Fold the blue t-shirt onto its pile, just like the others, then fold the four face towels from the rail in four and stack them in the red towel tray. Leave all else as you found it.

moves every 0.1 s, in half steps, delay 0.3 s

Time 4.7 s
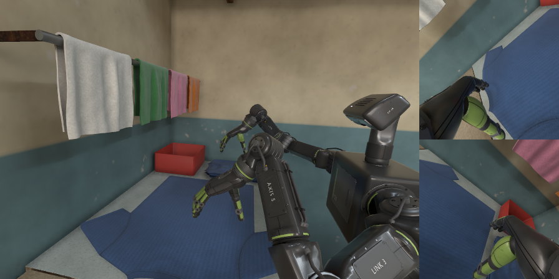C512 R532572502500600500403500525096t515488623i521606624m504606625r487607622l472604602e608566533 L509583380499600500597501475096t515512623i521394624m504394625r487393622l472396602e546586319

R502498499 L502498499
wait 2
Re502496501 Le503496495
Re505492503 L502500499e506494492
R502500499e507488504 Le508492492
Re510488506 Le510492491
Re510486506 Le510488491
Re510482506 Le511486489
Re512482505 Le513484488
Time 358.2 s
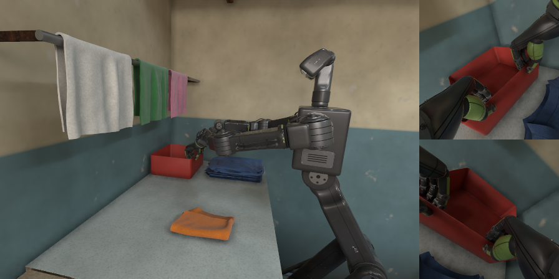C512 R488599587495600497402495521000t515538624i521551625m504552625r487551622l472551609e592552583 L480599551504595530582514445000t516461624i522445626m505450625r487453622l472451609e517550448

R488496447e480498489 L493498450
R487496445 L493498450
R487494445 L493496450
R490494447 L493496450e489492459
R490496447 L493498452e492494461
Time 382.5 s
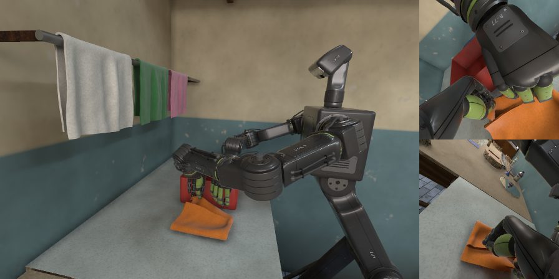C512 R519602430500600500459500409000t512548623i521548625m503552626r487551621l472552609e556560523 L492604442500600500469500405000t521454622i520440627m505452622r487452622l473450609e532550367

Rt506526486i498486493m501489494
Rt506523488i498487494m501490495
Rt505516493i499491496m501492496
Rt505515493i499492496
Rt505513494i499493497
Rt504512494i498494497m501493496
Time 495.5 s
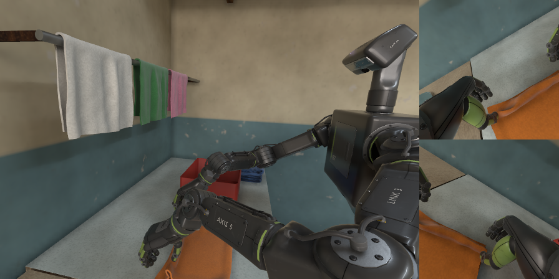C512 R483609422497599483402500520036t515521624i521572625m504573625r487573622l473574609e565570478 L473609372503598517598500481036t515479624i521428625m504427625r488427621l473425609e543552299

R503482505 L504480499e498486499
R503488503
hold
R502498499 L502498501
hold
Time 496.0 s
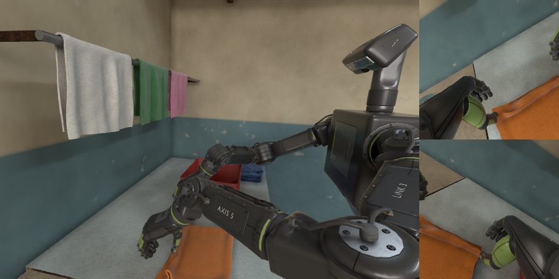C512 R483604423497599483402500520036t515521624i521572625m504573625r487573622l473574609e565568479 L473603371503599517598501481036t515479624i521428625m504427625r488427621l473425609e543549298

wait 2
R502500499 L505500503
R503504497 L507504502
R503510495 L509510502
R503514495 L511514503
R505516495 L513516503
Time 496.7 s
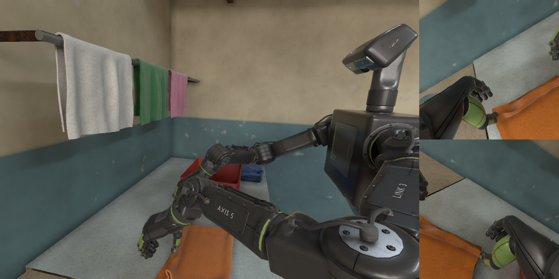C512 R483604422497599483402500520036t515521624i521572625m504573625r487573622l473574609e565568479 L473604371503598517598500481036t515479624i521428625m504427625r488427621l473425609e543549298

R504518493 L513516503499498498500
R505518495498498501500 L511518503
R505518497 L511518503
R506520498 L511520501
R505522497 L509520502
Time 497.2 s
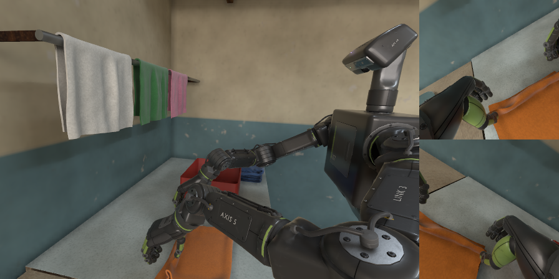C512 R483609420497599483402500519036t515521624i521572625m504573625r487573622l473574609e565571477 L475609371504599517598499482036t515479624i521428625m504427625r488427621l473425609e544551298

R506522498 L508522500
R508520500 L508518500
R508514500 L511512501
R512508499 L515508500
R518504497 L518504499
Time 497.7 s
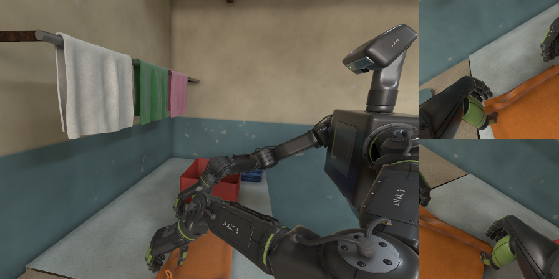C512 R484615419497598482402500519036t515521624i521572625m504573625r487573622l473574609e567574476 L477615371504599517598499482036t515479624i521428625m504427625r488427621l473425609e545553298

R522502498 L520502497
R524500498 L522500496
R524500498 L520500497
R520500499 L518498499
R516498498e500498506 L515498500
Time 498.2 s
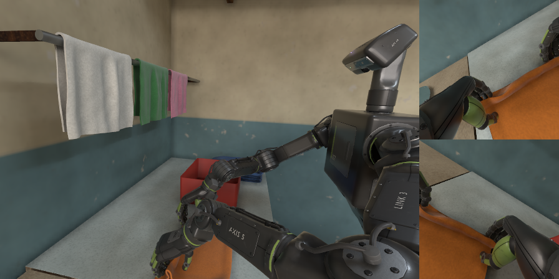C512 R488617418497598482402500519036t515521624i521572625m504573625r487573622l473574609e569576478 L482617371504599517598499482036t515479624i521428625m504427625r488427621l473425609e547554296

R510498499
hold
hold
R504500501 L504500499501498502500
R506504500 L508502498
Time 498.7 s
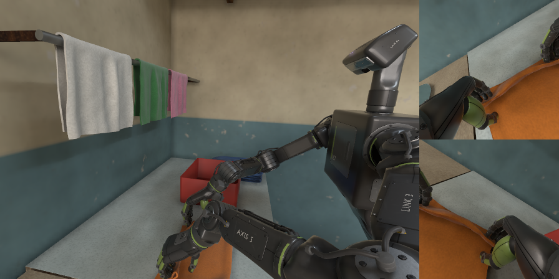C512 R492618418497598482402500519037t515521624i521572625m504573625r487573622l473574609e570576479 L484618370504599517598499482036t515479624i521428625m504427625r488427621l473425609e548554295

R506504500502500499500 L508504498
R502504499 L502504501
R494502502 L495504503
R486502504 L487502506
R483500505i500501500r500497500l500497500 L485500504
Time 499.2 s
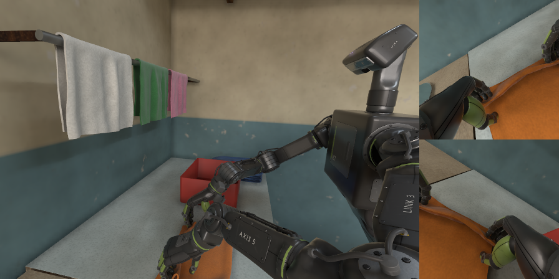C512 R492619418497599483402500519037t515521624i521572625m504573625r487573622l473574609e570577479 L485619370503598517599500483036t515479624i521428625m504427625r488427621l473425609e549555295

R485498504t500505500i500499500m500499500r500495500l500495500 L485498504
R487498506t501509499i500496500m500497500 L485498504
R487498506t500499500i500501500m501500500r500502500l499502500 L485496506e489496511
R487498506i500501500m500501500r500504500l499505500 L487496506
R486498504r500504500l500504500 L486498504
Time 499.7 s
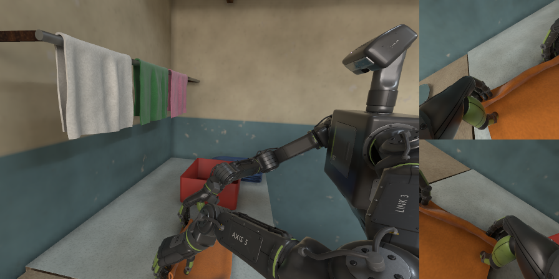C512 R488620418497599483402500519031t515525624i521571625m504572625r487568622l473570609e569576477 L480620371503598517599500483036t515479624i521428625m504427625r488427621l473425609e547556297

R486498504 L486500504
R486498504 L486498504
R489498505 L488496503
R491498505 L488496503
R495496503 L491496505
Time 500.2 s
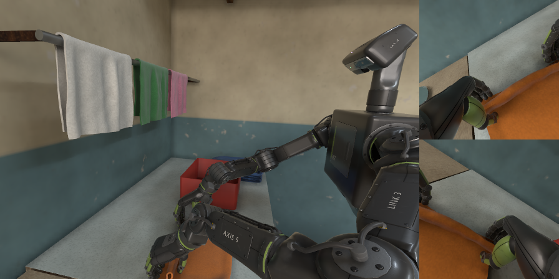C512 R483620419497599483402500519036t515521624i521572625m504572625r487573622l473575609e567574475 L476620372503598517599500483036t515479624i521428625m504427625r488427621l473425609e545555300

R497496503 L495498503
hold
hold
R502498501
hold
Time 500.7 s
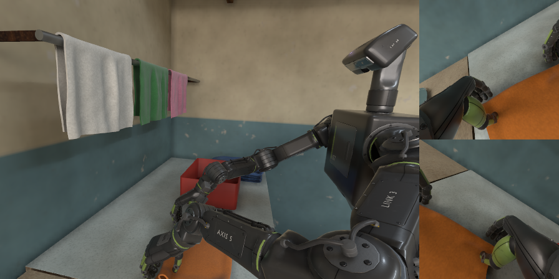C512 R481620420497599483402500519036t515521624i521572625m504572625r487573622l473575609e566573474 L473620372503598517599500483036t515479624i521428625m504427625r488427621l473425609e543555301

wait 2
R504498501t500505500i500497500m500495500r500495500l500495500 L504496501t500495500i500505500m500505500r500505500l500505500
R506498500 L506496500
R508498500i500496500m500495500r500495500l500495500 L508498500i500505500m500505500r500505500l500505500
R508498500t500503500i500497500m500495500r500495500l500495500 L508498500t500496500i500505500m500505500r500505500l500505500
R508498500t500503500i500497500m500495500r500495500l500495500 L508498500t500496500i500505500m500505500r500505500l500505500
R508498500t500503500i500497500m500495500r500495500l500495500 L508498500t500496500i500505500m500505500r500505500l500505500
Rt500503500i500497500m500495500r500495500l500495500 L508498500t500496500i500505500m500505500r500505500l500505500
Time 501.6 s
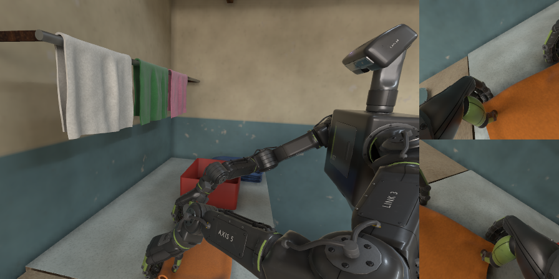C512 R482620420497599483402500519027t515526624i521568625m504567625r487567622l473569609e567574474 L474620372503598517599500483026t515474624i521433625m504433625r488432621l472431609e544555301

R506498500t500503500i500497500m500495500r500495500l500495500 Lt500496500i500505500m500505500r500505500l500505500
R508498500t500504500i500496500m500495500r500494500l500495500 L509498502t500496500i500505500m500505500r500505500l500505500
R509498502t500504500m500495500r500494500l500495500 L509498502t500496500i500505500m500505500r500505500l500505500
R509498502499500502500t500504500i501496500m500495500r500494500l500495500 L508496500t500495500i500506500m500505500r500505500l500505500
R506498500t500504500i501496500m500495499r500494500l500495500 L508496500t500495500i500506500m500506500r500505500l500505500
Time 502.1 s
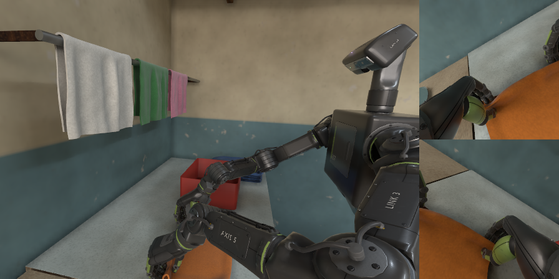C512 R483620419497599483402500519016t515530624i520564625m504559625r487559622l473561609e567575475 L475620372503598517599500483012t515468624i521441626m504441625r488441622l472439609e545555300

Rt500504500i500496500m500494499r500494500l500495500 L506498500t500495500i500507500m500506500r500505500l500505500
Rt500505500i500496500m500495500r500494500l500495500 Lt500493499i500508498m500506499r500505500l501505500
Rt500506500i500496500m500495500l500495500 Lt500493499m500507499r500505500l501505500
Rt500507499i500495500m500494499 Lt501482494i499511496m501506497r500504500
Rt500503499i500495500 Lt503467487i498517493m501509495
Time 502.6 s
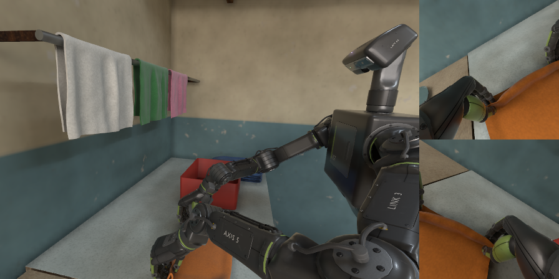C512 R484620419496598483402499519006t515534625i521558625m504553626r487550622l473553609e568575475 L477620371503598517599500483004t515466625i521446627m504448627r488448622l472447609e545555299

Ri500494499m501497498 Lt505457479i497523489m501512493
Ri500493499 Li498523489
Ri500494499 Lt506459479
Rt500506499
Rt501520494i498492496m500494497
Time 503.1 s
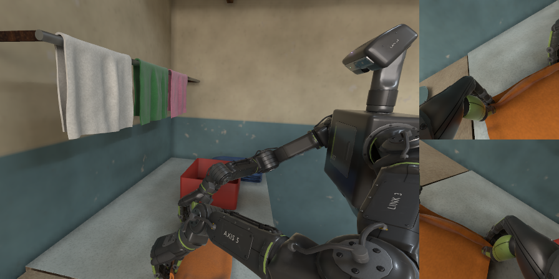C512 R484620419496598483402499519005t515532626i522553626m504551627r487547622l473549609e568575475 L477620371503598517599500483000t514464626i520449626m505450626r488453622l473451609e545555299

Rt503534486i498486493m501490495
R504494501t505542479i497480490m501487493 L502494501501500502500
R504488501501500502500 L502490501501500504500
R504482501502500506500i495481491 L504482501502500506500
R506474500503500510500 L504474501502500508500
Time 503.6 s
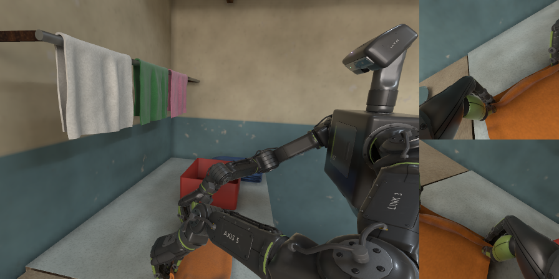C512 R484620419496598483402499519002t515534625i524551625m505552627r487547622l473549609e568575476 L477620371503598517599500483000t515464626i521449626m506449627r488453622l473451609e545555299

R510468499503498510500 L506470500501500512500
R512466499503498512500 L506466500502500514500
R514464498502498514500e503494518 L509464502504500514500
R516464498502500516500i497480490 L511464501504500515500
R516464500502500516500 L514464498504500515500
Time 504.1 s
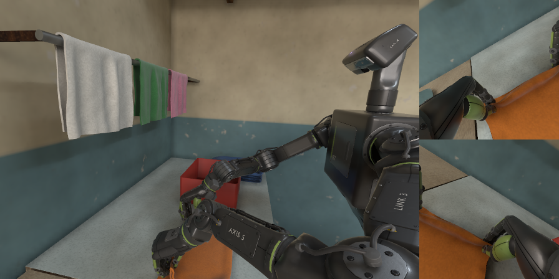C512 R485614419490598485402492518002t515535625i522551626m505552627r487547622l473549609e569575478 L477614371495598518598508483000t515464625i521449626m506449627r488453622l473451609e548554296

R518466497500500515500 L516466498504502515500
R518468497500500515500 L518466497504502515500
R518470499502500514500 L520470499504500514500
R518476499501500512500 L518474499503500512500
R514482498500500508500 L514480498502500508500
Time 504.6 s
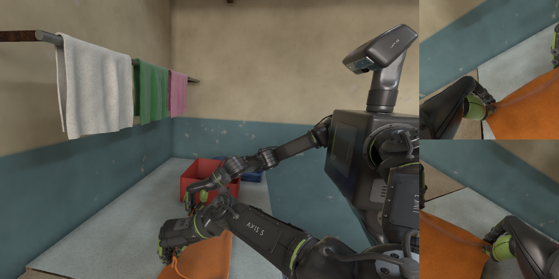C512 R488605418475596486404478518001t515535625i522551626m505552627r487547622l473549609e571575483 L479605371481596522596523483000t515464625i521448626m506449627r488453622l473451609e553553290

R510488499502500506500i497480490 L510488499502502506500
hold
hold
hold
L502496501
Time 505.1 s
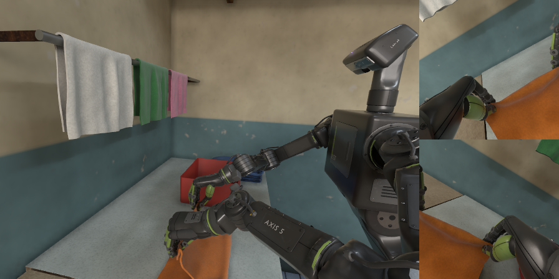C512 R491600418467593487406469517001t515535625i522551626m505552627r487547622l473549609e572576484 L483600370473593525593531483000t515463625i521448626m506449627r488453622l473451609e556552288

hold
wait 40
R506490500 L507492502
R511484501 L511484501e498488499
R515476502499500498500 L515474500499498498500
R519472501 L519470501499500496500
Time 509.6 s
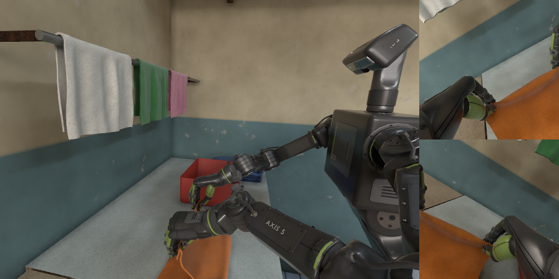C512 R492599417467594487406469517001t515535625i521551626m505552627r487547622l473549609e572576484 L483600370474593525593531482000t515463625i521448626m506449627r488453622l473451609e556552288

R523468500498500499500 L523470500499500496500
R527470499497500497500e496486507 L527468499
R529472499499500496500 L531470500499500496500
R531474498499500496500 L531474498
R532478498499500496500 L532480498499500496500
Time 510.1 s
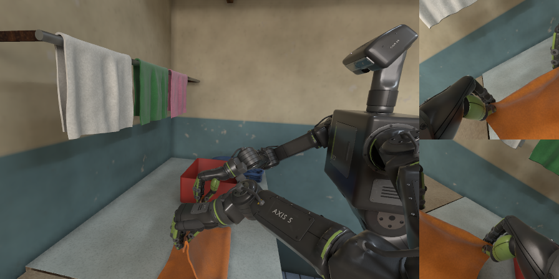C512 R497593417469594486406471518001t515535625i521551626m505552627r487547622l473549609e571574486 L488592370475594524594529483000t515463625i521448626m506449627r488453622l473451609e557547285

R532480498499500496500 L534480497498500494500
R534484497498500494500 L536482496498500494500
R536484496498500494500 L537484498498500494500
R538488494498500494500 L536486496
R536490495 L534490495499500496500
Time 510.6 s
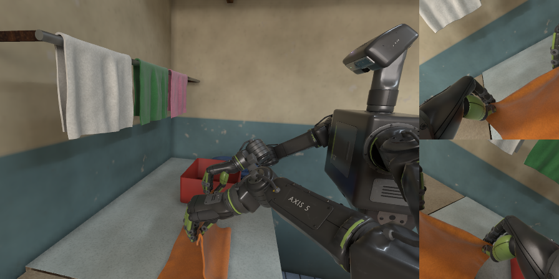C512 R505587416473595485405475518001t515535625i521551626m505552627r487547622l473549609e571573486 L497587369480595523595525483000t515463625i521448626m506449627r488453622l473451609e560544283

R528492497501500496500 L528494497499500496500
R520496499 L520496499499500496500
L513498501
R504498501
hold
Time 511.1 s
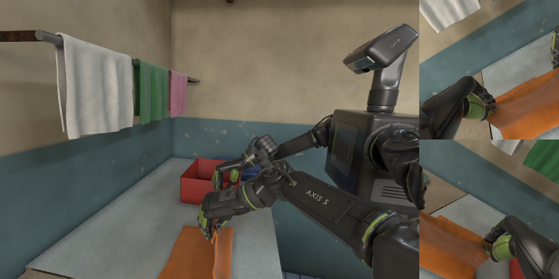C512 R513585415476596485404479518001t515535625i521551626m505552627r487547622l473549609e571574486 L504585368483596522596521483000t515463625i521448626m506449627r488453622l473451609e563541280

hold
hold
L502496501
hold
hold
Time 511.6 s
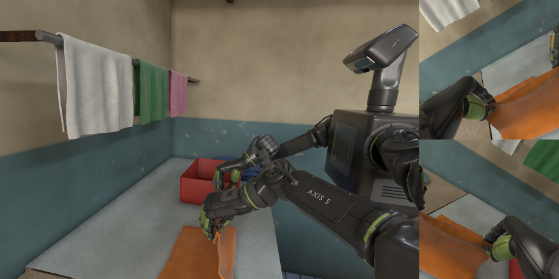C512 R513585415477596485404479518001t515535625i521551626m505552627r487547622l473549609e571574486 L505585368484596522596520483000t515463625i521448626m506449627r488453622l473451609e563541280

hold
hold
hold
hold
hold
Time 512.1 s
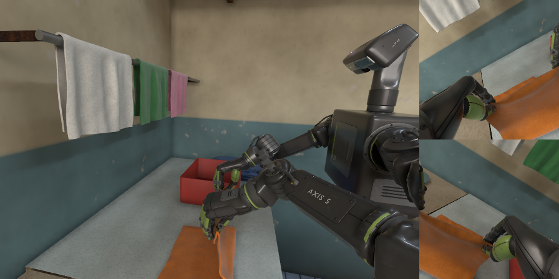C512 R513585415477596485404479518001t515535625i521551626m505552627r487547622l473549609e571574486 L505585368484596522596520483000t515463625i521448626m506449627r488453622l473451609e563541280

hold
hold
hold
hold
R499502502499500502500 L499500502501500502500
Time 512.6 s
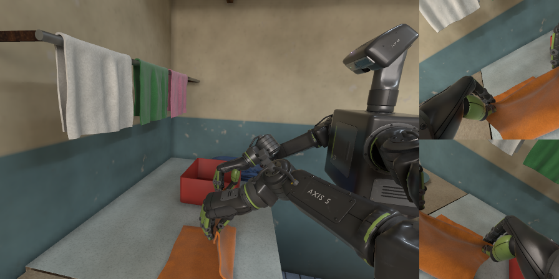C512 R513585415477596485404479518001t515535625i521551626m505552627r487547622l473549609e571574486 L505585368484596522596520483000t515463625i521448626m506449627r488453622l473451609e563541280

R492506502499500504500 L492504502501500504500
R486510504502500506500 L486510504500500506500
R482512503502498508500e502498506 L482512503500500508500
R478516504501498510500 L480516503503500510500
R476518504501498510500 L480518503503498512500
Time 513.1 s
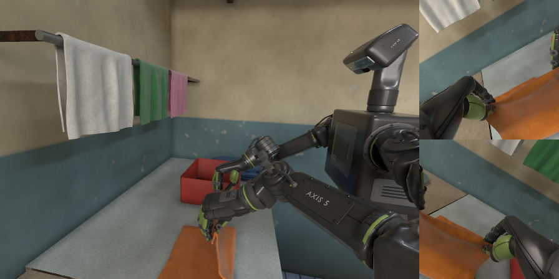C512 R511587415474595485404477518001t515535625i521551626m505552627r487547622l473549609e572575486 L503587368481596522596523483000t515463625i521448626m506449627r488453622l473451609e562542281

R476520504503498510500 L480518503501498512500
R477520506503498512500 L478520504501498512500
R479522506501500512500 L479520506503500510500
R480522503501500510500 L478522504503500510500
R480522503501500510500 L480522503501500510500
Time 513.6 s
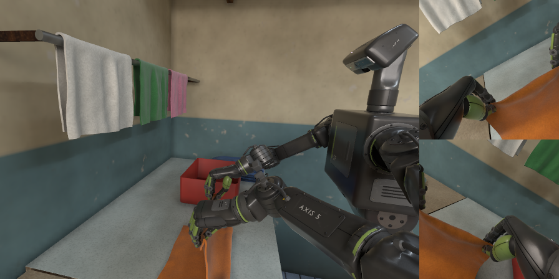C512 R504592416466593486407468515001t515535625i521551626m505552627r487547622l473549609e574576487 L496592369471593524593533484000t515463625i521448626m506449627r488453622l473451609e561546282

R481522505501500510500 L481524505501500510500
R483522505500500508500 L483522505503500510500
R485520504500500508500 L485518504502500508500
R488516503502500508500e502502499 L488514503500500506500
R495510503 L492510502500500506500
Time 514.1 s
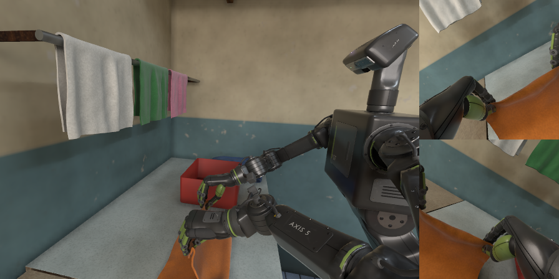C512 R497599417458590487410460515001t515535625i521551626m505552627r487547622l473549609e576579487 L489599370464590526590541484000t515463625i521448626m506449627r488453622l473451609e560551284

R499502502
R501500502
hold
L502498501
hold
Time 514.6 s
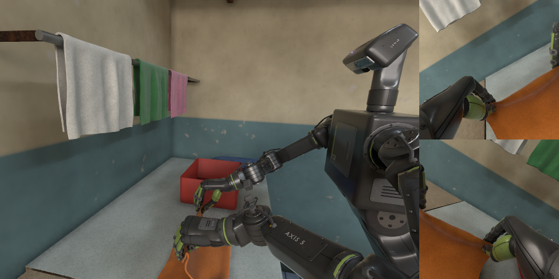C512 R495602417455588488411457514001t515535625i521551626m505552627r487547622l473549609e576579487 L487601370461588526588544484000t515463625i521448626m506448627r488453622l473451609e560554286

Rt504536483i498482491m499488493r500502500l499502500 Lt504464482i497522490m499512493r500498500l499499500
Rt502518493i499498498m499500497r500508500l499506501 L501496502t502482492i499507497m498500497r499489501l499493501
R501496502t500495499i500513500m500512500r499517501l498518501 Lt500505498i499488500m498487499r499476502l498483501
R499496502t500484500i500519499m501515499r500519500l500522500 L499496502t499516500i499482500m499482500r499475501l499480500
R499494502t500482500i500518499m501514498l500515499 L499496502t499519500i499481499m500485499r501485499l501483499
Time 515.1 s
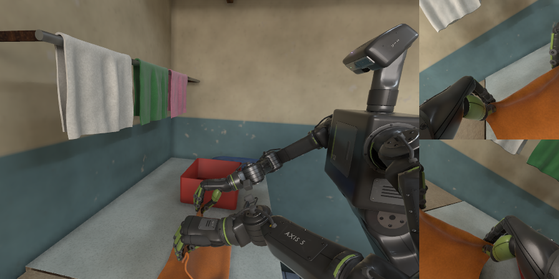C512 R495602417455588488411457515001t515537624i521553626m502553626r487549622l472551610e576579487 L487601370461588526588544485000t516463625i522447626m505448627r487450622l472449609e560554286

R499494502t500488500i500511499m501511499r501509499l501507499 L499494502500498500500t500514500m500490499r501496498
R497494503499500502500t500496500i500503500m501506500r500507500l501504499 L497494503t500504500i500496499l501495500
R497496503 L497494503m500498500
R499496502t500501501r500502500 L498496501i500501500
R499496502t500501500l500501500 L498496501502500499500i500501500e494492502
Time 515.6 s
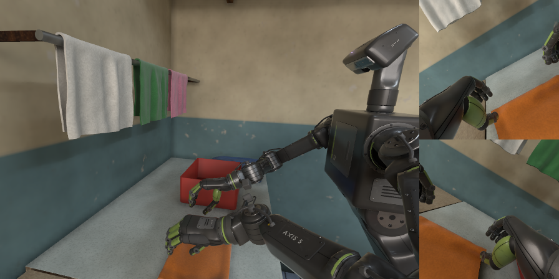C512 R494601417454588488411456515037t515520624i521573625m504572625r487571622l472573609e576579487 L486601370460588526589544485038t515480624i521426626m504428625r487428622l472426609e559554286

R497494503 L499496502
L497494503
R499496502
L501496502
R501496502 L501496502
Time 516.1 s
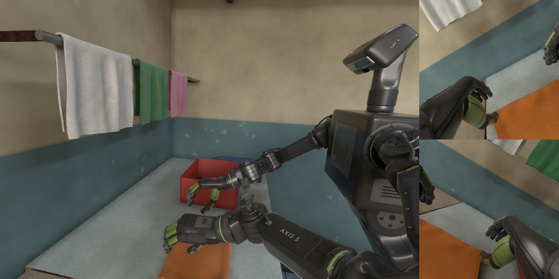C512 R492600418454588488411456515036t515521624i521573625m504573625r487573622l473575609e576579487 L484600370461588526589544486037t515479624i521428625m504428625r487428622l472425610e558553286

hold
R502496501500502500500
hold
hold
R507498502502494499500t500502500r500499500l500499500 L501494504498504499500t500497500i500501500l500501500
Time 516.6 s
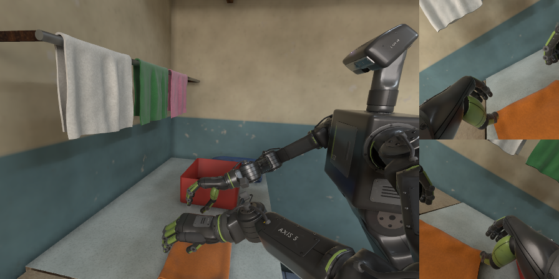C512 R492600418454588488412456515036t515521624i521573625m504573625r487573622l473575609e575579486 L484600370461588526589544486036t515479624i521428625m504428625r487428622l472425610e558553287

R511496503503490497500t500507499i500497500m500499500 L498492509497510497500t500492499i500504500m500501500
R514494505503486495500t500503500i500499500 L497490513495516497500t500497500i500501500
R516494506504480493500t501507499i500496500m500498500 L496488516495520495500t500502500
R520494507506476490500t500497500i500501500m500499500 L493486520492524494500
R522494506506474490500i500501500 L494488524492526494500
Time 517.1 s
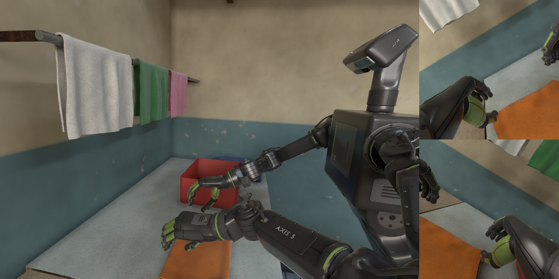C512 R494600418457589487410458509031t515526624i521571625m504572625r487572622l473574609e576577489 L483599372464589527588542479030t515474624i521430625m504428625r487428622l472426610e557552287

R522494504504474491500t500495501e499466533 L495488526492526494500
R520494505506474490500 L495490526492526494500
R519494503506472490500 L497490526494528493500
R519494503506472490500 L497492528494528493500
R519494501506474490500 L500494529492528494500
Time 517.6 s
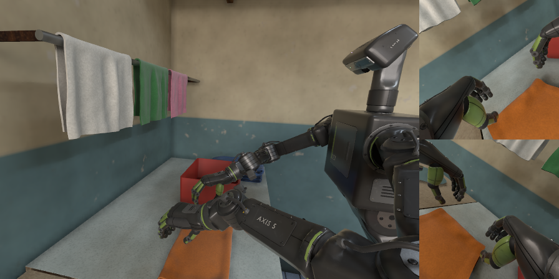C512 R499599419469593483407466484034t515523624i521572625m504571625r487572622l473574609e576569498 L482597378476593527583534455034t515478624i521429625m504428625r487428622l472426610e552547289

R519496501506474490500 L502494531492526494500
R519496501506474490500 L502494531492526494500
R518498499506474490500 L502496531492528494500e469476531
R518498497506472490500 L504496532493528496500e470476533
R518496497506472492500 L509496533493526496500e473490532
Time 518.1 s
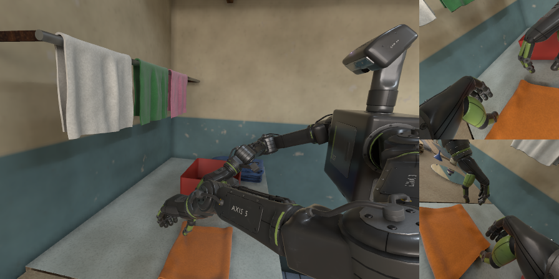C512 R504599419482597483412476459034t515522624i521572625m504571625r487572622l473574609e575560503 L481596386489596525570525434034t515478624i521429625m504428625r487428622l472426610e544540295

R519496495507474494500 L512498538491526498500e472500536
R521500494507474496500 L514500544490526501500
R521502492508472498500 L515502548490526503500
R521504492508472498500 L516506552492526502500
R522506490508472498500e490482494 L516510554492526500500
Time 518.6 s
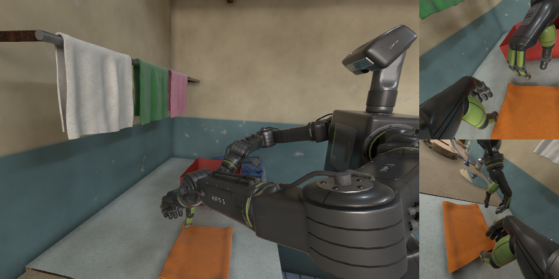C512 R509599418493599486424485437034t515522624i521572625m504571625r487572622l473574609e573553505 L483597395497598519552517416034t515478624i521429625m504428625r487428622l472426610e537537304

R520508489508472500500 L514512554490526501500
R518510489508472500500 L514514552490526503500
R518512491508472498500 L515516550490526503500
R516514491508472498500 L516518543490524501500
R514516492508472498500 L514520538492524500500
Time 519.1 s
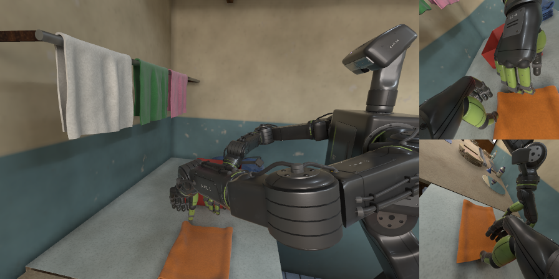C512 R514602415497600492444492418034t515522624i521572625m504571625r487572622l473574609e570550503 L486600409500599510529510405034t515478624i521429625m504428625r487428622l472426610e530540318

R513518494508472498500 L510522528492526502500
R509522495506474498500 L508526521492524502500
R506532498504482499500 L505534511494516502500e495516535
R502538499502492499500 L503542503496508501500e498516523
R502540499 L502540499
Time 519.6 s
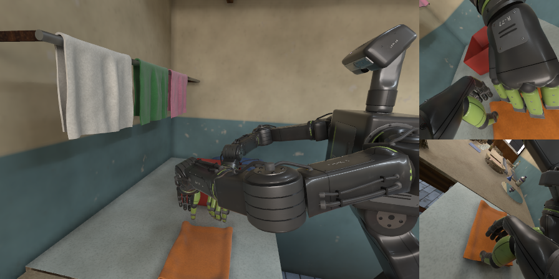C512 R518607414500600499467499406034t515522624i521572625m504571625r487572622l473574609e568551499 L489607418501600501506501400034t515478624i521429625m504428625r487428622l472426610e526544330

R502534501 L502532499
R502518501 L502516499
hold
hold
hold
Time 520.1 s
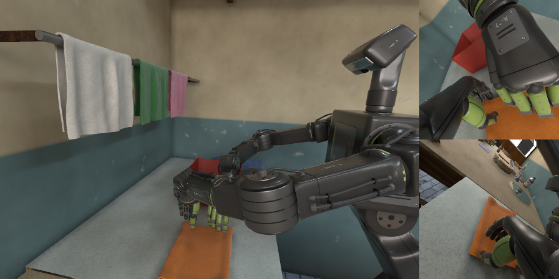C512 R518616414500600500471500404034t515522624i521572625m504571625r487572622l473574609e568556497 L489616418500600500502500400034t515478624i521429625m504428625r487428622l472426610e526548334

hold
hold
hold
L501498498
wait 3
R500506500 L504506501
R498516499502498501500 L504514501
R497520497 L502518499
